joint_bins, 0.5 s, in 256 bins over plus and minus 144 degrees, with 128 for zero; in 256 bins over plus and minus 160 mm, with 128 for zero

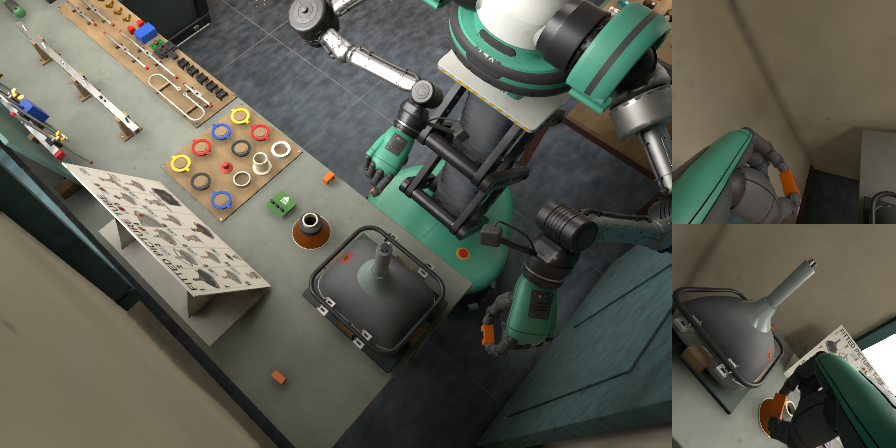R joints 65 35 -87 133 11 -94 73, 399 -15 166, 26 -11 -96, 94 26 23, 14, tips 15 27 124, 15 68 125, 6 45 63, -10 42 56, -22 42 51. L joints 57 62 -30 108 47 -94 73, 550 355 331, 17 -19 -97, -73 -69 1, 14, tips 15 -27 124, 15 -67 126, 7 -45 63, -10 -42 56, -22 -42 51. Torso joints 267. Base. Camera 872 336 1152, -31 -32 -90, -71 70 0

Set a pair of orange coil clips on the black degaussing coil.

128 128 128 128 128 128 128 0 128 128 128 128 128 128 128 128 128 128 128 128 128 128 128 128 128 128 128 128 128 128 0 128 128 128 128 128 128 128 128 128 128 128 128 128 128 128 128 144 83 140
